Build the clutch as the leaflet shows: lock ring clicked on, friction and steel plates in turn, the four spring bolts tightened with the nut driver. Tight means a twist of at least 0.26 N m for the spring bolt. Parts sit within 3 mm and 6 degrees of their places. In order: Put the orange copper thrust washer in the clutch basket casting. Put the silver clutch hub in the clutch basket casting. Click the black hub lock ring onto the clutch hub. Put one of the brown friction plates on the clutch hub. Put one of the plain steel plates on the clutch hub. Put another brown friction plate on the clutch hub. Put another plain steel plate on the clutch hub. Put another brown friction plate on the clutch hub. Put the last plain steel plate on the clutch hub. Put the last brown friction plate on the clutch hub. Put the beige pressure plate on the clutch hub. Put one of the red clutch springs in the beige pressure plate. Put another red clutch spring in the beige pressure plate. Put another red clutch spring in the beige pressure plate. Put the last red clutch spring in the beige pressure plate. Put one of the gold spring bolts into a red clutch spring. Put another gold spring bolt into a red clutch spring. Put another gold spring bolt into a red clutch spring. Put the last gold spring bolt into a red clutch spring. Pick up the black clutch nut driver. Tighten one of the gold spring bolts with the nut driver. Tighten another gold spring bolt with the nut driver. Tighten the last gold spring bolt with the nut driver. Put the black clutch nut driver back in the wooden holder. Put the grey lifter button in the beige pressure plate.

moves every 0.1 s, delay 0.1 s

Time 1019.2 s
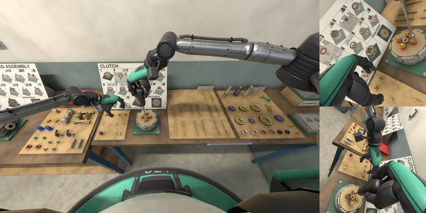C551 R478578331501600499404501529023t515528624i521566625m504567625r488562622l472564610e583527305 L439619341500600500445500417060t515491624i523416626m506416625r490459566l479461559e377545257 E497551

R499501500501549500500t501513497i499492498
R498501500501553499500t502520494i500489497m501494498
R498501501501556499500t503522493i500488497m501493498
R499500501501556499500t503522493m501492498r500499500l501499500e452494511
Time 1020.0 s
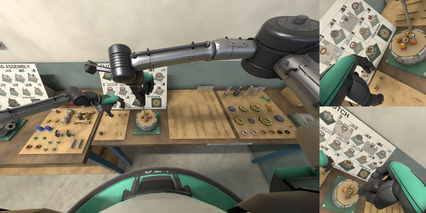C551 R478579332499600500525501597023t515528624i522565625m504567625r488561622l473563610e558524310 L439619341500600499445499417060t515491624i523416626m506416625r490459566l479461559e377545257 E497551

Rt502513497i499492498m500494498
R501499499500500499500t502511497i499493498
R501500500t501510497i499494498m500495498
Rt501509498
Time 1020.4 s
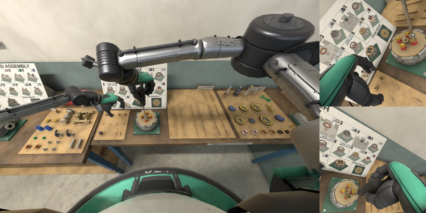C551 R477578331500600500538500593024t515528624i521565626m504567625r488561622l473563610e553523310 L439618341500600500445500417060t515491624i523416626m506416625r490459566l479461559e376545256 E497551

R501500499t501510498
R502500498t501511498m500496499e500494499
Rt500505499i500498500m500498500
Rt500500499i500501500m500501500
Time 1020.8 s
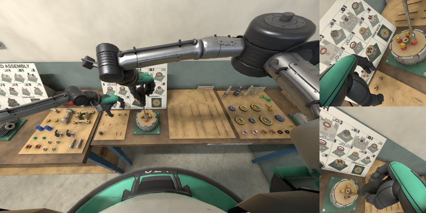C551 R478578331500600500538500593024t515527624i521565625m504567625r488561622l473563610e554522310 L439618341500600500445500417060t515491624i523416626m506416625r490459566l479461559e377545256 E497551

Rt500499500i500501500m500501500r500501500l500501500
Rt500498500i500502500m500502500r500503500l500503500
Rt500498500i500502500m500502500r500504500l500504500
Rt500496500i500504500m500504500r500505500l500505500
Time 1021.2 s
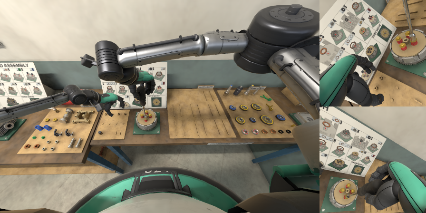C551 R478577331500600500538500593028t515525624i521568626m504569626r488563622l473565610e554520310 L439617341500600500445500417060t515491624i523416626m506416625r490459566l479461559e376545256 E497551

Ri500504500m500503500r500505500l500505500
Rr500508500l500508500
hold
R500500499500499500500t500499500i500501500m500501500
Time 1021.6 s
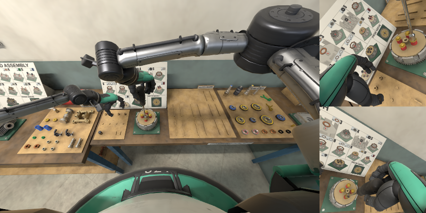C551 R478577331500600500538500593035t515522624i521571626m504572626r488569622l473571610e554520310 L439617341500600500445500417060t515491624i523416626m506416625r490459566l479461559e376545256 E497551

R500500500499482500500t500494500i500505500m500505500r500506500l500507499
R501500500499460500500i500505500m500505500e538496498
R502499500499447501500l500504500
R502499500499443501500
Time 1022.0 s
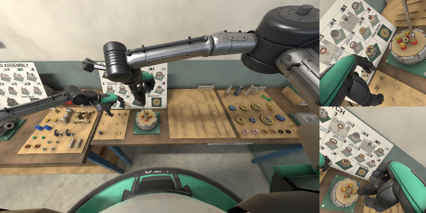C551 R478578331501600499511500599043t515518624i521576626m504576626r488576622l473579609e561521310 L439618340500600499445499417060t515491624i523416626m506416625r490459566l479461559e377545256 E497551

R502503500499444501500e547507488
R500500501500445501500
R499499501500449501500e528502490
R499495502499453502500
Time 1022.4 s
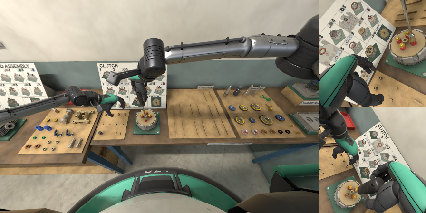C551 R478578331502600499435501576046t515516624i521577626m504577626r488577622l473580610e579522306 L439618340500600499444499417060t515491624i523416626m506416625r490459566l479461559e376545256 E497551

R500497501499456502500
R501501501499456501500
R501499501499455501500
R500499501499451501500
